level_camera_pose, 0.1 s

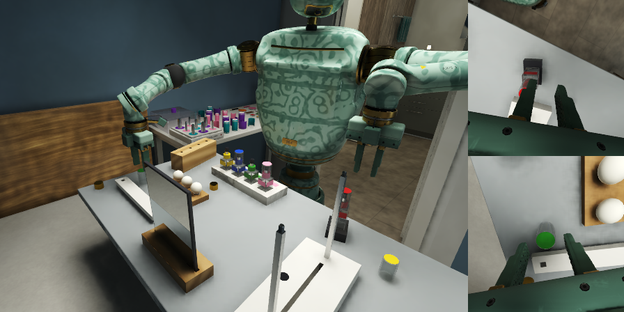R -298 404 828, 0 100 2, 73 1 -68, 51. L 329 296 605, 0 100 -1, 81 0 -58, 28. Base. Camera 1275, 1 41 91, 100 -2 0
R425601457500600502573501432051 L582574401500600499581500442028 B500500500

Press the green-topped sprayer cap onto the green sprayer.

R425607457500600501573501432051
